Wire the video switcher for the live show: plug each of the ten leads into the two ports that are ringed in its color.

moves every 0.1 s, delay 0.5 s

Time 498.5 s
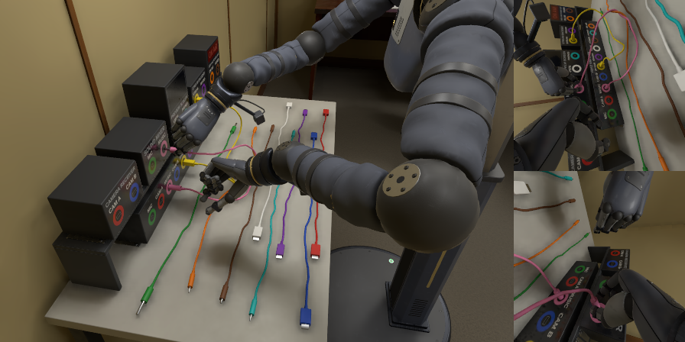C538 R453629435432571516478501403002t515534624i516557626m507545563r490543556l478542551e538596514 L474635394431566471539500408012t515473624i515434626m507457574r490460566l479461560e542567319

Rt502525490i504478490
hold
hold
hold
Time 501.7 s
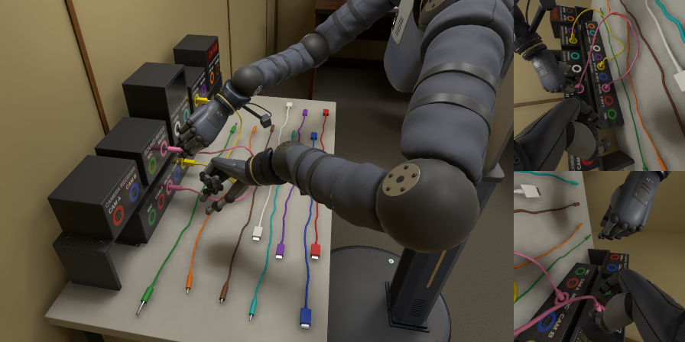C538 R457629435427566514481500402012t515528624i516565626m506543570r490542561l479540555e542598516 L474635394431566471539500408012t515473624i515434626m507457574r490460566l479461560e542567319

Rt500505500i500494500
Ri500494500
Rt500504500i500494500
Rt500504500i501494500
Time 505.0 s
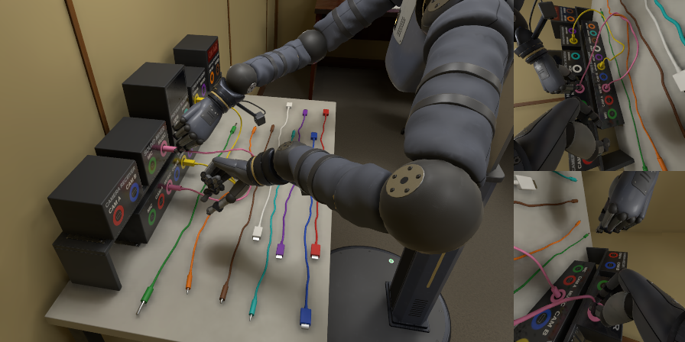C538 R453628436426566513483500402000t520538624i516553626m506545562r490542556l478542551e539596517 L475635394430566471539500408012t515473624i515434626m507457574r490460566l479461560e542567319

R499500501t495493500i499508499m500497507r500499505l501498506
R500500501500500500500t496490501i499512500m500499510r500499509l501498507 L500500500
R504498500t498489501i499513500 L501500499
R511496497500502500500t499494500m500501504l500499503 L502500498500498500500
R523494494500506500500t500498500i499503500m500500502 L502501495500496501500e498498500
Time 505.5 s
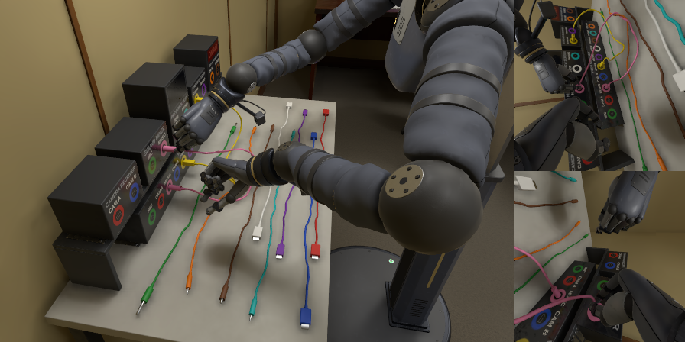C538 R454628436426566513482499402000t520538624i516553626m506545563r490542556l478542551e540596517 L475635394430566471539500408012t515473624i515434626m507457574r490460566l479461560e542567319

R535492492500509500500i499500500 L502502492500494501500e499499500
R544490492500513500500i500499500 L502502489500492501500
R549489494500515500500 L504503488500490501500
R548492503501516500500 L503503486500488501500
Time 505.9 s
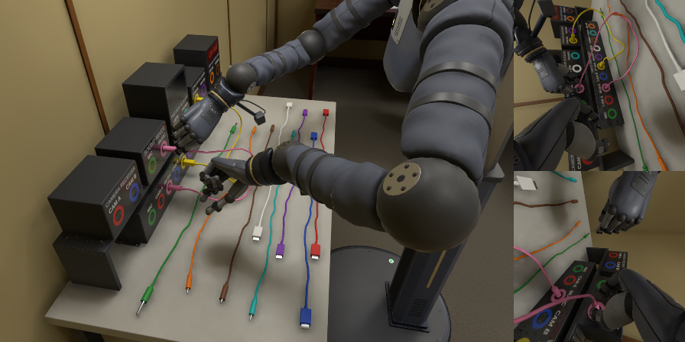C538 R454628436427567513483499402010t515529624i515564625m506544572r490540565l479539558e540596517 L474635394431566471539500408012t515473624i515434626m507457574r490460566l479461560e543566319

R542497513501517500500e526518494 L503504484500487501500
R530502520501518501500 L503504484499487501500
R520505524501519501500 L503504484499487501500
R515509530501519501500 L503504484500486501500
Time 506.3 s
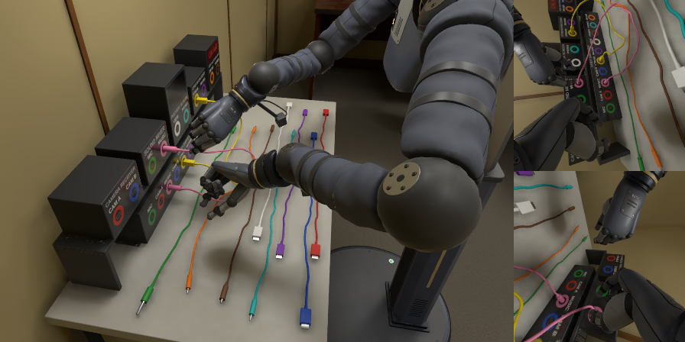C538 R468625434429567521470499404014t515527624i515567625m506543574r490541566l478539560e548604514 L475636390433565465547501412012t515473624i515434626m507457574r490460566l479461560e543566318

R513512537501519501500 L502504484500486501500
R513513542501520501500 L502504485499487501500
R513513543501520501500 L501504486499487501500
R513512543501519501500e518504512 L500504487500487501500
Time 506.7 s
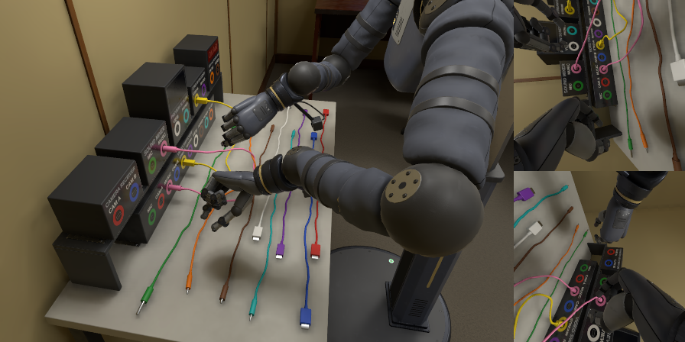C538 R485623438436566538448499415014t515527624i515567625m506543574r490541566l479539560e559612510 L477637383439564453562502422012t515473624i515434626m507457574r490460566l479461560e544568319

R513512543502519501500e516503512 L498504487500487501500
R513512543502520501500e517503510 L496505488499487501500
R512512543501520501500e517502509 L495505489499487501500
R512513543501519500500e516501510 L495505490500487501500
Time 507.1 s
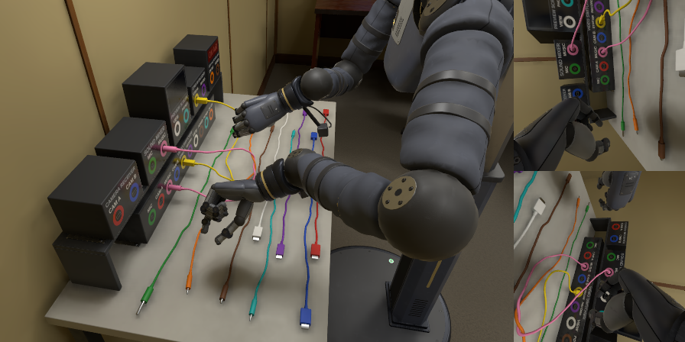C538 R492627454448565556426499433014t515527624i515567625m506543574r490541566l479539560e569617512 L478639376449563442576502436012t515473624i515434626m507457574r490460566l479461560e544571320

R512513543501519500500e515501509 L492505490500487501500
R510512540501519501500e512501507 L485508489500490501500
R507511537501519501500 L477511487500493500500
R502510532501520501500 L471513490500495500500
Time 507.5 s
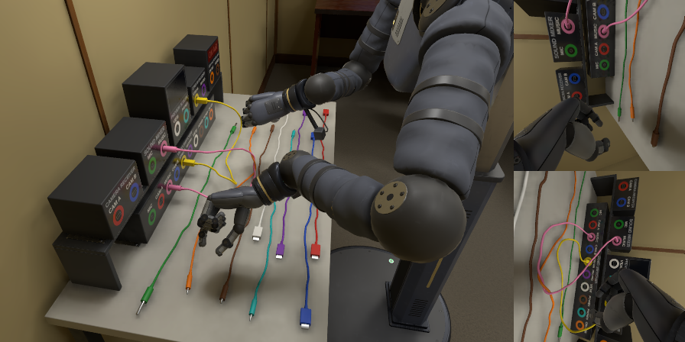C538 R498632473465563569410498457014t515527624i515567625m506543574r490541566l479539560e577618517 L478641370460562433587503452012t515473624i515434626m507457574r490460566l479461560e543575322

R497511528501519501500 L467513495500497501500
R487515531501514501500 L465513499500498500500e484509517
R476520535501509500500 L465512501500498500500e483509519
R465522532500506500500 L467510503500498501500e484510520
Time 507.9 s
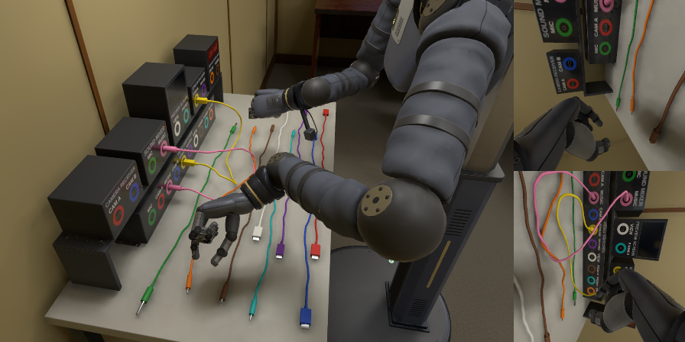C538 R504638492486563577401497484014t515527624i515567625m506543574r490541566l479539560e583619522 L474643365472562427595505468012t515473624i515434626m507457574r490460566l479461560e540579326

R458521525500505501500 L470510503500498501500
R459518517500505501500 L475508502
R463515512500504500500 L481507500500499500500
R474510508500503501500 L488504500
